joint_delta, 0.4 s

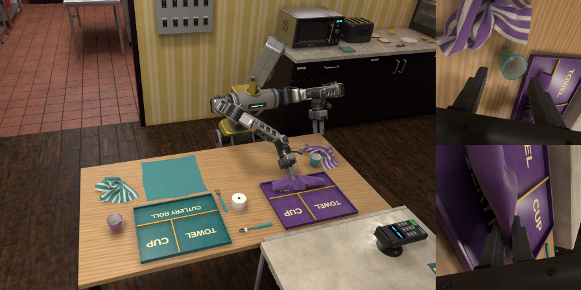R joints 113 4 -127 88 -129 58 18, 608 1 49, 83 -1 -56, 56 -1 83, 10. L joints 122 64 -92 124 95 -91 -32, 408 243 171, 42 0 -91, 91 -2 42, 52. Torso joints 290. Base. Camera 1708 -798 1178, -77 27 -58, 30 95 4

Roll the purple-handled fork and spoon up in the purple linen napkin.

R469489493452465486502498 L501500500499501499500500 B500500500
